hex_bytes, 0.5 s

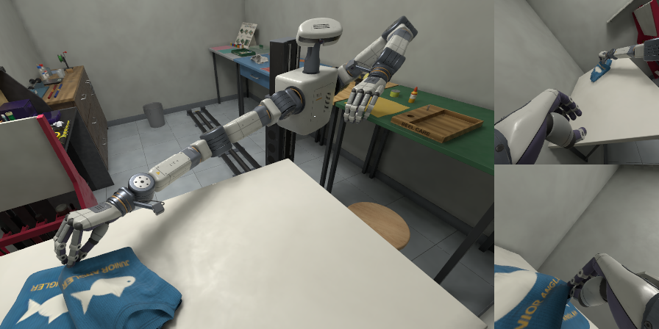R -411 454 299, -40 57 -71, -28 -82 -50, 0, tips 15 36 125, 24 47 124, 4 47 125, -12 47 122, -28 49 109. L 310 326 682, -29 91 -31, 62 42 66, 22, tips 15 -28 124, 21 -66 125, 4 -65 125, -13 -67 121, -28 -68 109. Base. Camera 1362, -3 58 81, 100 5 0

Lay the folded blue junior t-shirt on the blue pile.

7637EC8007B57B8832FFF800800800800800800800800800800800800800800800800800800800800800C2F800800800800800800800800800800800800800800800800800800
